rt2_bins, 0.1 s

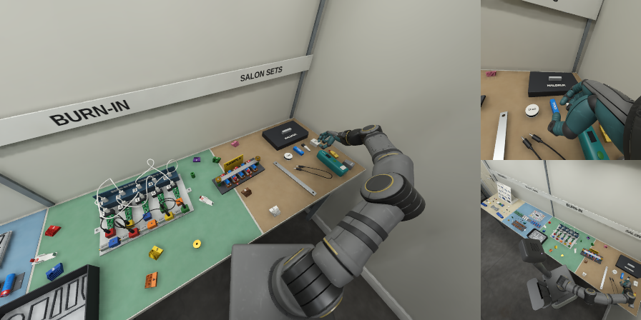R 593 -221 171, 5 55 -84, 100 -9 0, 10, tips 15 24 91, 14 55 92, 5 37 62. Base. Head 0 48. Camera 19 158 699, 67 0 -74, 0 -100 0

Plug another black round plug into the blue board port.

0 128 128 125 128 128 128 223 128 128 128 128 128 128 128 128 128 128 128 128 128 128
